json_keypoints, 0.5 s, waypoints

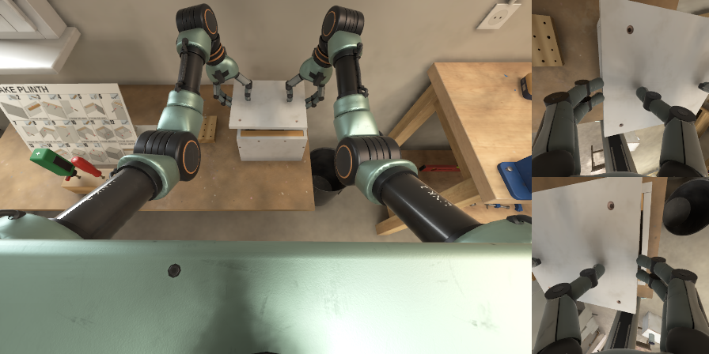R 640 -106 237, 0 28 -96, -2 -96 -28, 43, tips 0 -31 145, 12 30 146, -12 30 146. L 643 91 237, -1 -28 -96, 0 -96 28, 44, tips 0 31 146, 12 -30 147, -12 -30 146. Base. Camera 119 -5 773, 42 1 -91, 1 -100 0
{"right": {"points": [640.1, -140.4, 351.8, 640.3, -76.0, 245.7, 639.2, -136.8, 227.7], "thumb": [0.0, -30.6, 145.4], "index": [11.5, 29.9, 146.1], "middle": [-11.5, 29.8, 146.3]}, "left": {"points": [644.8, 124.3, 352.6, 643.4, 59.7, 246.5, 643.4, 121.5, 228.4], "thumb": [0.0, 31.1, 145.5], "index": [11.5, -30.3, 146.6], "middle": [-11.5, -30.4, 146.2]}, "base": [0.0, 0.0, 0.000]}

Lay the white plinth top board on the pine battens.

{"right": {"points": [638.6, -130.4, 354.6, 638.9, -72.1, 247.1, 638.3, -118.0, 232.9], "thumb": [0.0, -30.7, 145.4], "index": [11.5, 16.9, 143.3], "middle": [-11.5, 15.6, 142.7]}, "left": {"points": [642.7, 122.6, 353.9, 641.2, 63.0, 246.8, 641.5, 110.1, 232.0], "thumb": [0.0, 30.9, 145.9], "index": [11.5, -16.7, 144.1], "middle": [-11.5, -15.0, 143.4]}, "base": [7.2, -21.4, -0.001]}
